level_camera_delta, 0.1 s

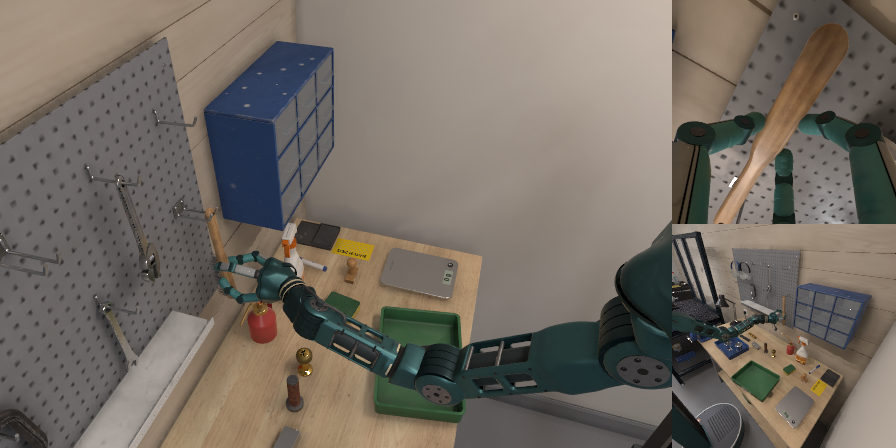R -240 806 790, -94 6 33, -33 3 -94, 36, tips 0 -29 152, 21 12 152, -22 13 151. Camera 1170, 0 65 76, 100 0 0

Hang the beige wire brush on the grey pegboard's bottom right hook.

R490499496495501503485t500512496i499496499m505492498
